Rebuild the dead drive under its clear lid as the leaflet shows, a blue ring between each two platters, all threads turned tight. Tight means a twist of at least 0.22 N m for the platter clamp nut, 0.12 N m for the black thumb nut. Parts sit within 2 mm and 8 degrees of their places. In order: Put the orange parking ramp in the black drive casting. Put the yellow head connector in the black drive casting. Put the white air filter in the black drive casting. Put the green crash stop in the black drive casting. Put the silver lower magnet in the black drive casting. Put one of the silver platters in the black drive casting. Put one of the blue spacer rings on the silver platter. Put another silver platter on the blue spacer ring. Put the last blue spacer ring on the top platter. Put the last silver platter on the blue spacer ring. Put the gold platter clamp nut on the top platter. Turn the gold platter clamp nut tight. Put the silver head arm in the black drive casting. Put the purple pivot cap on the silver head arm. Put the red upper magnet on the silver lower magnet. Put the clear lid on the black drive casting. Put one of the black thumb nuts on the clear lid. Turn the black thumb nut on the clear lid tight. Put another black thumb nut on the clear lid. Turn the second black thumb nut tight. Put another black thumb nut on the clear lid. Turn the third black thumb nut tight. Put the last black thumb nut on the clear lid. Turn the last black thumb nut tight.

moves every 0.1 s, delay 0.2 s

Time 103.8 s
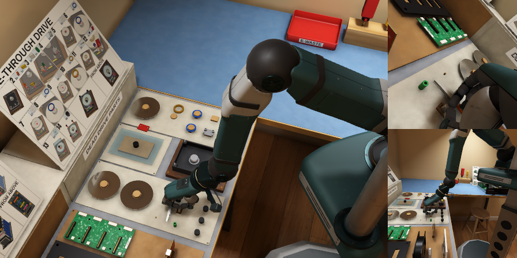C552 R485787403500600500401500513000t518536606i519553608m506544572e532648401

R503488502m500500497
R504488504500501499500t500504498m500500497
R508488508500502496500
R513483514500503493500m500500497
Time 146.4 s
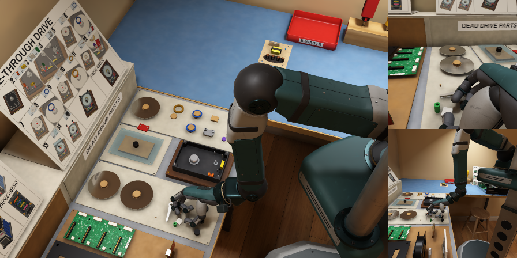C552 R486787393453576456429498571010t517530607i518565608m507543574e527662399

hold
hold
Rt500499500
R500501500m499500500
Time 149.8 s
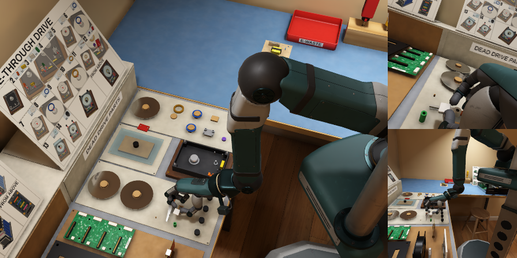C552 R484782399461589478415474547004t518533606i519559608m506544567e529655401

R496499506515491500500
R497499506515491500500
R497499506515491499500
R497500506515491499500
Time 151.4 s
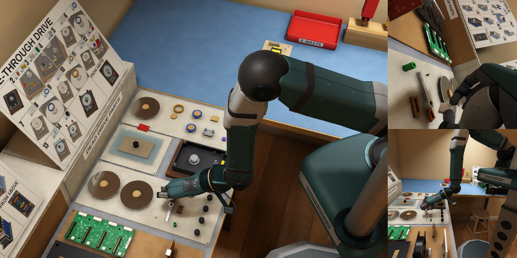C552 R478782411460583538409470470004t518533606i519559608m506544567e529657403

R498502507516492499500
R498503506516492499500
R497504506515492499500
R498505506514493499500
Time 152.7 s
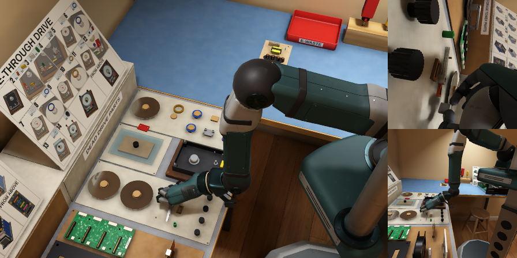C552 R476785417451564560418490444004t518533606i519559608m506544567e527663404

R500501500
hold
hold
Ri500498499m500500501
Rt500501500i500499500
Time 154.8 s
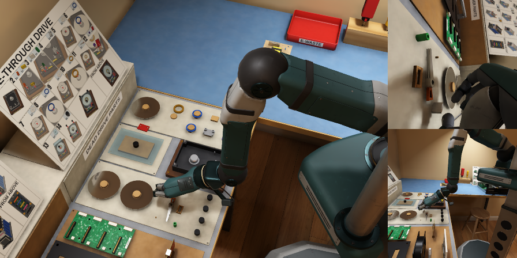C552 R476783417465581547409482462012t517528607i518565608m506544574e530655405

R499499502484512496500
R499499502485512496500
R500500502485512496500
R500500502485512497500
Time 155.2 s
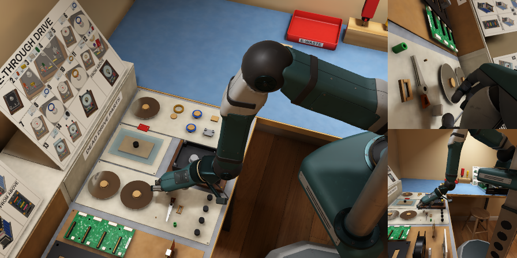C552 R477783417476591532404480482012t517528607i518565608m506544574e531652406

R500500502485513497500
R501500502486513496500
R501500502486513496500
R500500502486514496500
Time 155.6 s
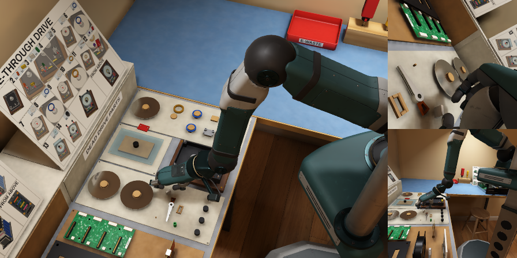C552 R477784417485598516401484504012t517528607i518565608m506544574e532650407

R500500502487514497500
R500500502487514497500
R501501502488514496500
R501501502489513496500
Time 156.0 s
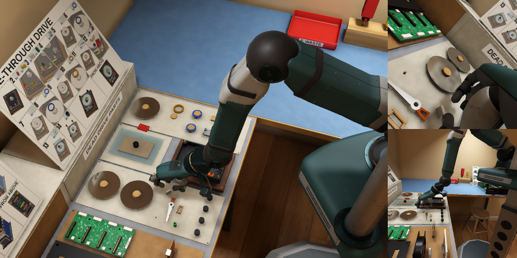C552 R477784417491600499404491526012t517528607i518565608m506544574e533649408

R501500502490512497500
hold
R500500501498503500500
hold
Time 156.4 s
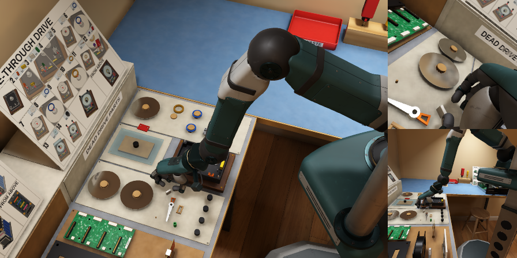C552 R478784417494599487409500541012t517528607i518565608m506544574e534648409

R500500500500500500500
hold
R500503498
R499506496500499500500
R499508497
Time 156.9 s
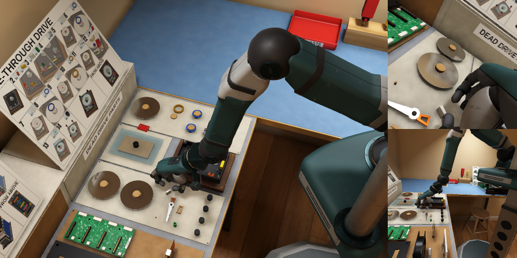C552 R477784417494599487409500542012t517528607i518565608m506544574e533649409

R499507499
R500505500
hold
hold
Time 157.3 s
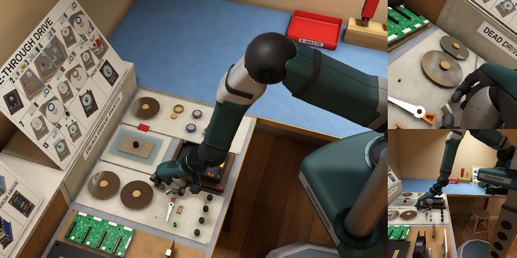C552 R477787416494599487409500541012t517528607i518565608m506544574e532651409

hold
Rt501505500i501495500
hold
Ri500495500
Rt500502500i500495500
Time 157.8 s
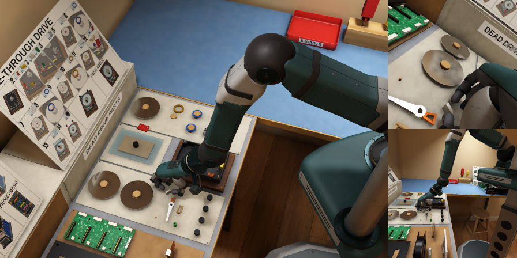C552 R477787416494599487409500541007t518531607i518562608m506544574e532651409

Rt500502500i501495500
Rt500502500i501494500
Rt500503500i501494500
Rt499503499i500495499
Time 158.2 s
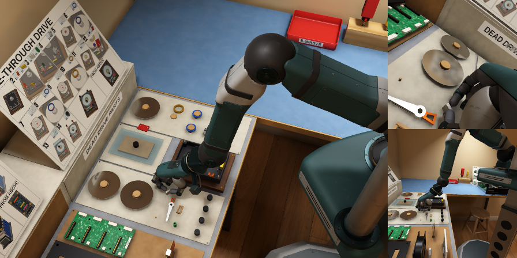C552 R477787416494599487409500541001t518534607i519556608m506544574e532651409

Rt500503499
Rt500499499i500499499
Rt501501499i501497498m500500498
Ri501496498m500500497
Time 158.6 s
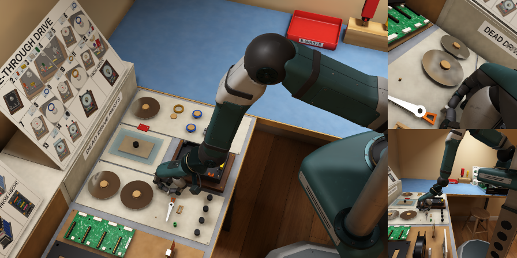C552 R477787416494599487409500541000t518536606i519552608m506544574e532651409

Rt500503498m500500497
Rm500500497
Rt500504498m500500497
Rt500504499m500500497
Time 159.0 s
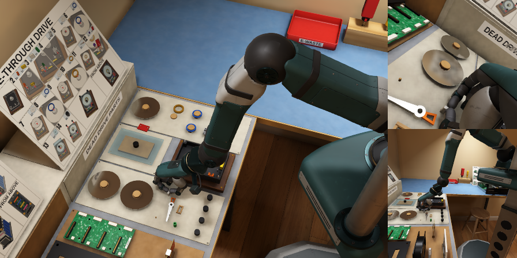C552 R477787416494599487409500541000t518535606i520551608m507544570e532651409

Rm500500497
R500500500501498499500
R500500499504494498500i500496498m500500497
R499500499507490498500
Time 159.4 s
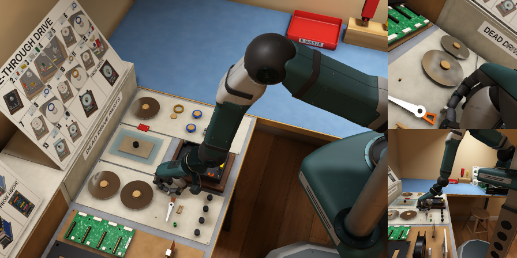C552 R477787416494599487409500540000t518536606i519552608m507544567e532651409

R499500499508488497500
R500500499508488497500
R500500499508488498500
R500499499506491499500
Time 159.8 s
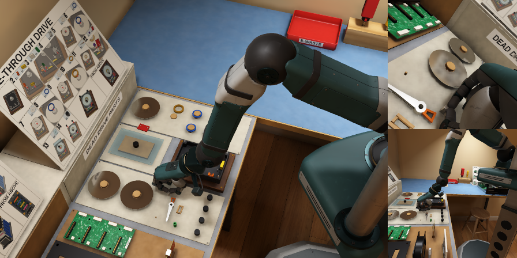C552 R477787416499600497403500526000t518536606i519551608m507544565e532651408

R500497499
R500495500
R500494500500500500500
R500495500
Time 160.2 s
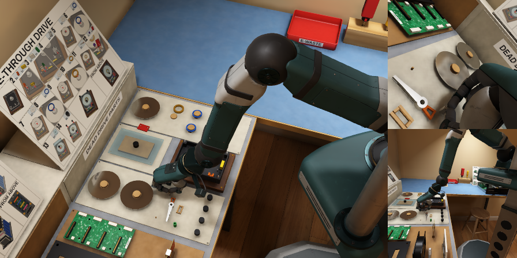C552 R477786416500600502402500518000t518536606i519551608m507544565e533650408

hold
hold
hold
R500494500
R501489501
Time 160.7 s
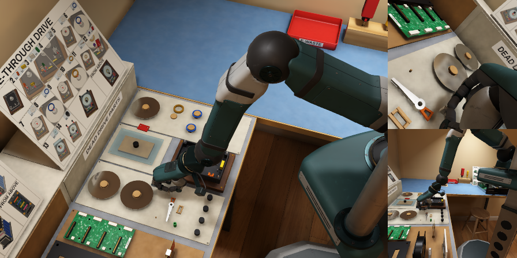C552 R477785416500600502402500518000t518536606i519551608m507544565e533649407

R502485501500500499500
R505484502499501498500
R514485505498502495500
R522486509497504492500
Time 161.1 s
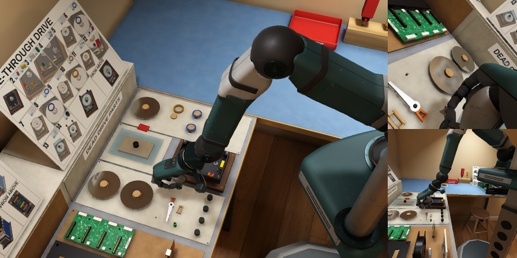C552 R478780416502600502402501518000t517536606i519551608m507544565e535644407

R527490511497505490500
R529495512496506489500
R530499513496506489500
R530500513496506489500
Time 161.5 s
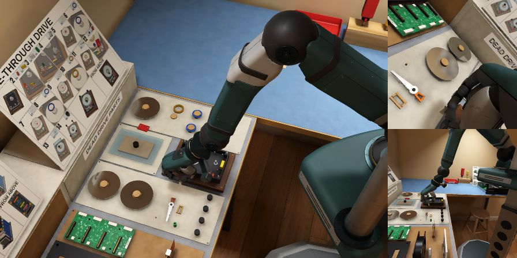C552 R489776420514599497404514525000t517536606i519551608m507544565e540637410

R531500513496507489500
R530500513496507489500
R530502513496507489500
R529504513496507489500
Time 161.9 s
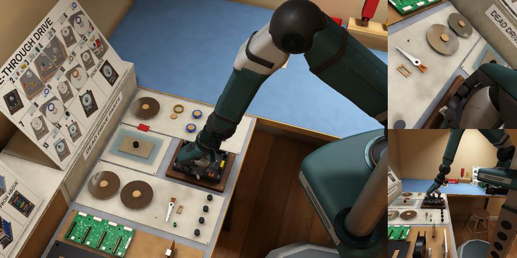C552 R501776425528595490410530532000t517536606i519551608m507544565e544634414

R525507511496506491500
R519510509497505493500
R511510506498503496500
R504509503
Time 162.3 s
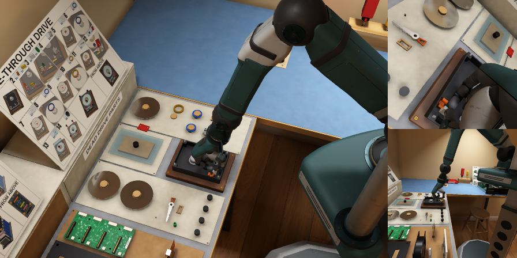C552 R512778428538590482418543538000t517536606i519551608m507544565e545635419

R501506501
hold
hold
R500499500
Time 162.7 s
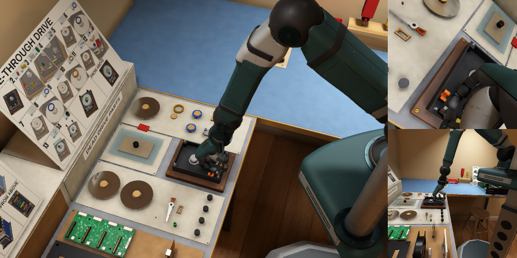C552 R513781429540590481419544539000t517536606i519551608m507544565e544638420

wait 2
R500501500
R500502499
R500503499
hold
R500502500
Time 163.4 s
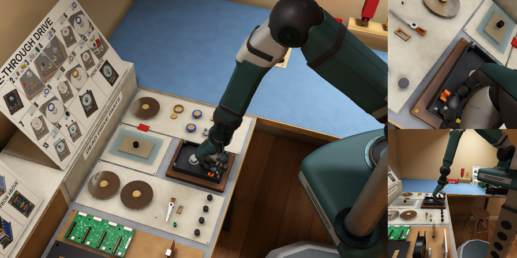C552 R513781429540590481419544538000t517536606i519551608m507544565e543638420

R500502500
hold
hold
hold
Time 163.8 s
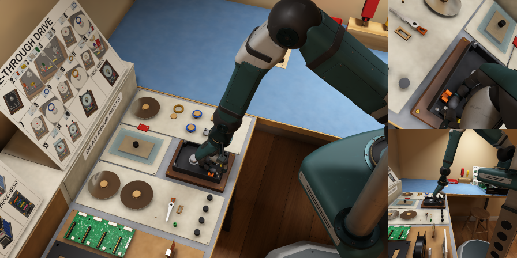C552 R513782429540590481419544538000t517536606i519551608m507544565e543639420

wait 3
R502500500t501502499i501498499
R503499500t500500499i500499500
R503498499t500498500i500502500
R503498499t500495501i499505500
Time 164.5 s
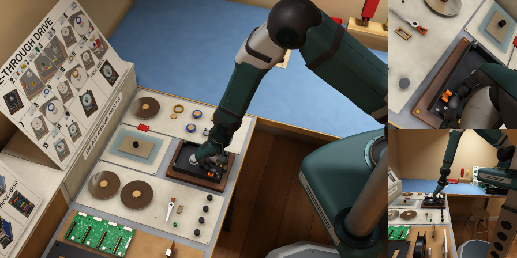C552 R513782429540590481419544538000t518536606i519551608m507544565e543638420

R503499499t500494501i499510500m500500502
R503499500t500499500i499508500
R503499500m500500506
R503499500t500503500m500500506
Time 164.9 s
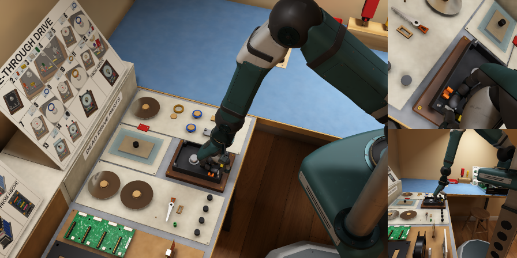C552 R515782428540590481419544538005t518531607i518558608m507544566e544638420

R502499499m500500506
R502500499t500501500m500500502
Rm500500502
R501500500
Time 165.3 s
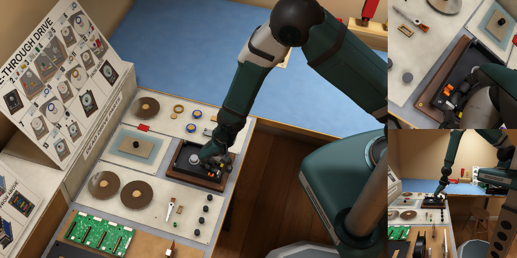C552 R515781428540590481419544539004t518533607i518561608m507544572e544637420

hold
hold
hold
R499501500499500498500t500504500i501495500
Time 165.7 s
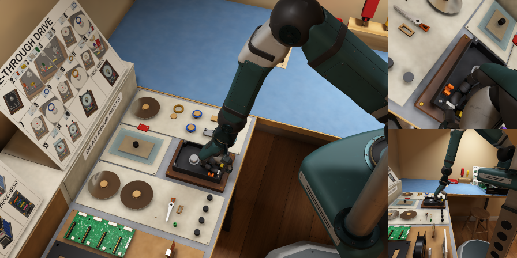C552 R516781428540590481419544539004t518534607i518561608m507544574e544637420

R498501501498500496500
R496501501498500495500i501494500
R496501501498500495500t500498499i500494499
R496502501498500496500i500495499
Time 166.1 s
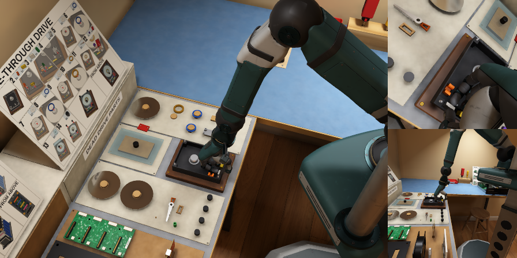C552 R516781428543588479421548538001t518535608i519557608m507544574e543638420

R496502501499500497500t501502498i500499499
Rt501505497i500499498m500500497
R497500501t501506497
R496501502501500501500m500500497
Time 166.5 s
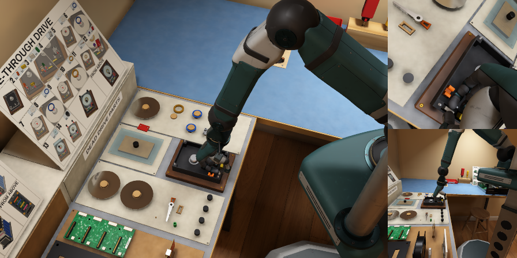C552 R515782428547585477423553536001t517532608i519553607m507544574e542640420

R495501502501500502500m500500497
Rm500500497
R496502502m500500497
R496502502500500501500m500500497
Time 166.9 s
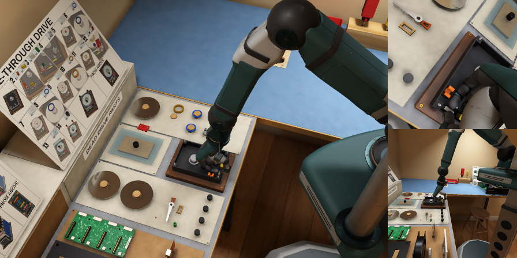C552 R515782428546586478422551537001t517532609i519552606m507544569e542639420

Rm500500497
hold
Rm500501498
hold
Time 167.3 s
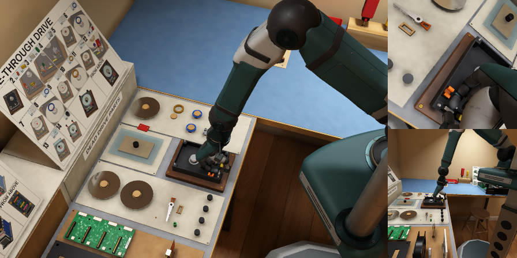C552 R515782428546586478422551536001t517532609i519552606m507544566e543639420

hold
Ri500501501m500500501
Rt501504496i499504501m499500502
Rt501502497i499507501m499499507
Ri499508501m500499508
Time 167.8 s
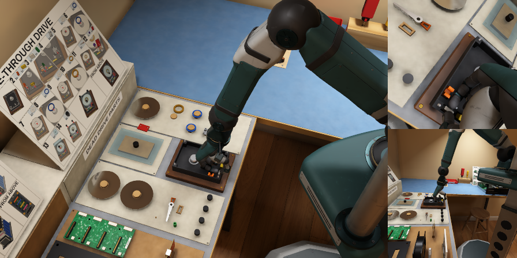C552 R515782428546586478422551536002t517532609i519553607m507545565e543639420

Ri499505501
Rm500499503
Rt501504496m500500502
R498501501500500501500i500502501
